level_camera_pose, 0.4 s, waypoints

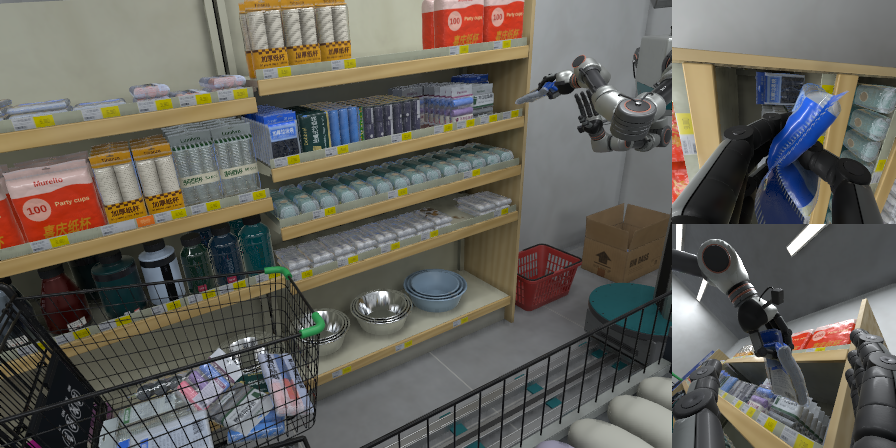R 997 332 1852, -59 -77 -23, 38 -52 77, 126, tips 0 -75 145, 23 74 147, 0 74 147, -23 74 147. L 833 234 1854, -37 17 91, 7 99 -16, 0, tips 0 12 142, 23 5 144, 0 -5 149, -23 10 141. Base. Camera 1518, -4 38 93, 100 10 0
R749583713441423477538448577126t500500500i500500500m500500500r500500500 L708558714463517591507599484000t500500500i500500500m500500500r500500500 B500500500

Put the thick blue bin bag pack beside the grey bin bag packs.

L692562749473517595504599483000t500479489i500510494m500520489r500503498
